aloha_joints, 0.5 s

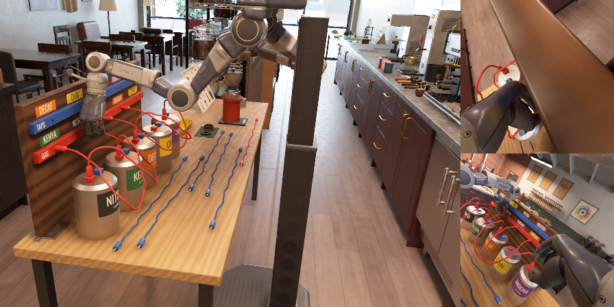R joints -22 -51 67 129 104 -65 -61, 285 -271 397, 37 31 -88, 78 40 48, 26, tips 15 27 124, 21 67 125, 4 67 125, -13 68 122, -28 70 109. L joints 0 47 0 56 -13 -98 93, 609 227 277, 12 -41 -91, 4 -91 41, 11, tips 16 -36 124, 21 -62 126, 4 -61 124, -12 -57 122, -28 -58 109. Torso joints 826. Base. Camera -52 1427 734, 13 -92 -37, -99 -16 4
[-0.006, 0.812, -0.002, 0.981, -0.228, -1.717, 1.628, 0.11, 0.016, -0.036, 0.124, 0.021, -0.062, 0.126, 0.004, -0.061, 0.124, -0.012, -0.057, 0.122, -0.028, -0.058, 0.109, -0.376, -0.888, 1.171, 2.244, 1.818, -1.139, -1.065, 0.27, 0.015, 0.027, 0.124, 0.021, 0.067, 0.125, 0.004, 0.067, 0.125, -0.013, 0.068, 0.122, -0.028, 0.070, 0.109, 0.826, 0.000, 0.000, 0.000]

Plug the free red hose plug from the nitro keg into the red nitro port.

[-0.010, 0.854, 0.003, 0.907, -0.233, -1.697, 1.659, 0.00, 0.018, -0.064, 0.111, 0.020, -0.044, 0.119, 0.004, -0.055, 0.122, -0.012, -0.053, 0.121, -0.028, -0.059, 0.109, -0.387, -0.885, 1.173, 2.242, 1.811, -1.135, -1.058, 0.27, 0.015, 0.027, 0.124, 0.021, 0.068, 0.125, 0.004, 0.067, 0.125, -0.013, 0.068, 0.122, -0.028, 0.070, 0.109, 0.826, 0.000, 0.000, 0.000]
